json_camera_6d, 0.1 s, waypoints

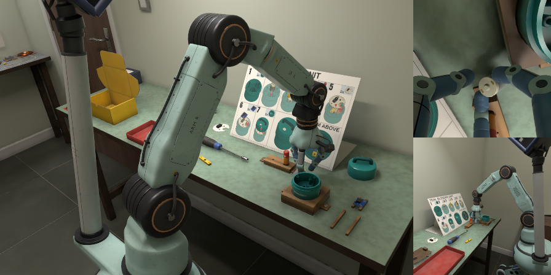R 303 93 1081, 10 86 50, -99 9 5, 24, tips 0 -18 146, 19 10 147, -17 9 147. Base. Camera 687, -10 -86 -50
{"arm": {"position": [0.303, 0.093, 1.081], "rotation": [-0.003, 0.506, -0.863, -0.995, 0.087, 0.054], "gripper": 0.024, "thumb": [0.000, -0.018, 0.146], "index": [0.019, 0.010, 0.147], "middle": [-0.017, 0.009, 0.147]}, "base": [0.000, 0.000, 0.000]}

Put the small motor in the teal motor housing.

{"arm": {"position": [0.296, 0.086, 1.077], "rotation": [-0.003, 0.505, -0.863, -0.995, 0.085, 0.054], "gripper": 0.010, "thumb": [0.000, -0.019, 0.146], "index": [0.017, 0.010, 0.146], "middle": [-0.015, 0.009, 0.145]}, "base": [0.000, 0.000, 0.000]}
